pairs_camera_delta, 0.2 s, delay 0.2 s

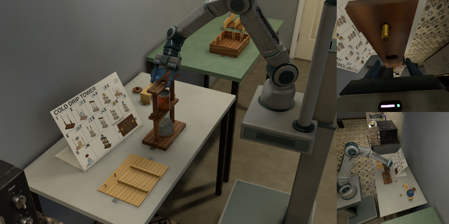R -34 -132 1707, -31 95 -9, 88 25 -39, 72. Base. Camera 1167, -1 -83 -56

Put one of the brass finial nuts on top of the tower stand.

position x=+17 y=-64 z=+15 rotation rx=+2.3 ry=+7.1 rz=+2.3 | base forward=+0 left=+0 turn_left=+0.0
